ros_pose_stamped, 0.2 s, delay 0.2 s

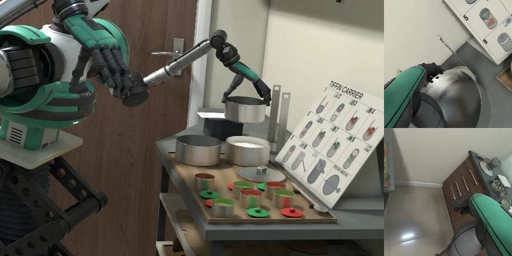R 327 -334 311, -1 0 -100, 98 -18 -1, 96, tips 15 -12 123, 21 106 124, 4 106 125, -13 107 122, -28 104 102. L 447 535 150, 0 1 -100, -93 -36 0, 96, tips 15 23 117, 22 -118 117, 4 -119 119, -12 -116 116, -27 -106 101. Base. Camera 838 -1458 535, -26 94 -23, 95 29 8
right_pose: {position: {x: 0.3268, y: -0.3341, z: 0.3112}, orientation: {x: -0.768, y: -0.640, z: 0.003, w: 0.005}}
right_gripper: {position: 0.0960}
right_thumb: {thumb_x: 0.0150, thumb_y: -0.0121, thumb_z: 0.1231}
right_index: {index_x: 0.0211, index_y: 0.1057, index_z: 0.1242}
right_middle: {middle_x: 0.0040, middle_y: 0.1063, middle_z: 0.1253}
right_ring: {ring_x: -0.0125, ring_y: 0.1067, ring_z: 0.1216}
right_little: {little_x: -0.0281, little_y: 0.1044, little_z: 0.1022}
left_pose: {position: {x: 0.4474, y: 0.5352, z: 0.1503}, orientation: {x: -0.824, y: 0.566, z: 0.004, w: 0.002}}
left_gripper: {position: 0.0960}
left_thumb: {thumb_x: 0.0147, thumb_y: 0.0233, thumb_z: 0.1170}
left_index: {index_x: 0.0218, index_y: -0.1183, index_z: 0.1169}
left_middle: {middle_x: 0.0040, middle_y: -0.1188, middle_z: 0.1189}
left_ring: {ring_x: -0.0123, ring_y: -0.1156, ring_z: 0.1165}
left_little: {little_x: -0.0274, little_y: -0.1061, little_z: 0.1010}
base: {forward: 0.0000, left: 0.0000, turn_left: 0.000}

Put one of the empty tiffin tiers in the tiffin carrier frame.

right_pose: {position: {x: 0.3266, y: -0.3344, z: 0.3111}, orientation: {x: -0.768, y: -0.640, z: 0.003, w: 0.005}}
right_index: {index_x: 0.0211, index_y: 0.1056, index_z: 0.1243}
right_ring: {ring_x: -0.0126, ring_y: 0.1067, ring_z: 0.1216}
left_pose: {position: {x: 0.4475, y: 0.5431, z: 0.1490}, orientation: {x: -0.827, y: 0.562, z: 0.003, w: 0.001}}
left_thumb: {thumb_x: 0.0121, thumb_y: 0.0192, thumb_z: 0.1181}
left_index: {index_x: 0.0198, index_y: -0.1053, index_z: 0.1229}
left_middle: {middle_x: 0.0041, middle_y: -0.1099, middle_z: 0.1213}
left_ring: {ring_x: -0.0113, ring_y: -0.1096, ring_z: 0.1185}
left_little: {little_x: -0.0278, little_y: -0.1074, little_z: 0.1000}
